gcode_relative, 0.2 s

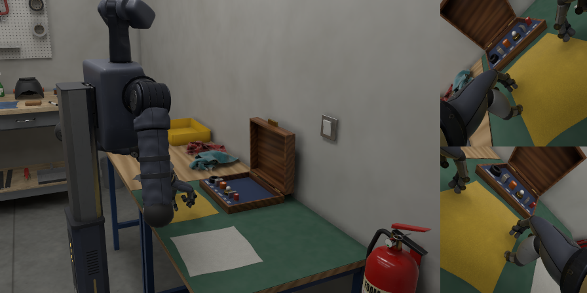R 257 -17 872, 7 0 -100, 100 7 7, 40, tips 15 19 124, 24 74 126, 6 74 125, -10 40 66, -22 39 59. L 266 178 864, 6 -1 -100, -98 20 -6, 40, tips 15 -19 124, 24 -74 125, 6 -74 125, -10 -40 66, -22 -39 59. Camera -332 -1385 1607, 46 83 -31, 88 -48 1

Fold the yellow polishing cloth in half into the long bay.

T1 G91 G1 X-1.3 Y-0.3 Z-4.8 A0.0 B0.0 C0.0 S40.4
T2 G91 G1 X0.0 Y0.0 Z0.0 A0.0 B0.0 C0.0 S40.3
